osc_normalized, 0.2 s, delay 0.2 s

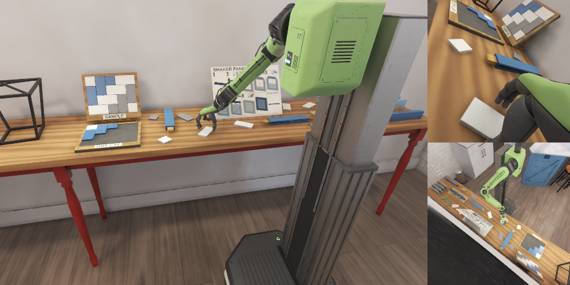R 280 -485 29, 0 -2 -100, 80 -60 2, 64, tips 15 7 124, 24 86 126, 6 86 125, -10 40 66. Base. Camera 495 663 628, -19 -84 -51, -98 20 2

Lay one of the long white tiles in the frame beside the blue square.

[0.004, -0.001, 0.001, 0.000, 0.000, 0.000, -0.33, 0.000, 0.000, 0.000, 0.000, 0.000, 0.000, 0.000, 0.000, 0.000, 0.000, 0.000, 0.000, 0.000, 0.000, 0.000]
